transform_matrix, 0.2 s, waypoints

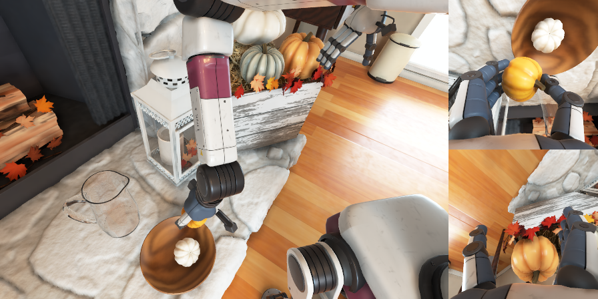R 638 -52 693, 0 0 -100, 0 100 0, 126, tips 0 -75 145, 23 74 147, 0 74 147, -23 74 147. L 363 429 394, 20 16 -97, -56 83 2, 54, tips 0 38 145, 23 -30 147, 0 -34 147, -23 -30 147. Camera 92 468 962, 64 -22 -74, -20 -97 11
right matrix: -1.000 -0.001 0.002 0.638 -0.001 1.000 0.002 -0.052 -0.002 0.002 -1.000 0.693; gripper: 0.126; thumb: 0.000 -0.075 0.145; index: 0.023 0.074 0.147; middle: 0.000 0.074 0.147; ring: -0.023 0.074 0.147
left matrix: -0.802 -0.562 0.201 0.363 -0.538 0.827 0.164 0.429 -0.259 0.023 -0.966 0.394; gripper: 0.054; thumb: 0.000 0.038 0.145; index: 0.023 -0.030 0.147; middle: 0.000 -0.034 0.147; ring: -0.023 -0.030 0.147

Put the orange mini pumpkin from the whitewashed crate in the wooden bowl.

right matrix: -1.000 -0.001 0.001 0.638 -0.001 1.000 0.002 -0.051 -0.001 0.002 -1.000 0.693
left matrix: -0.878 -0.468 0.100 0.352 -0.462 0.884 0.076 0.473 -0.124 0.021 -0.992 0.382; gripper: 0.039; thumb: 0.000 0.025 0.143; index: 0.023 -0.024 0.146; middle: 0.000 -0.026 0.146; ring: -0.023 -0.023 0.146
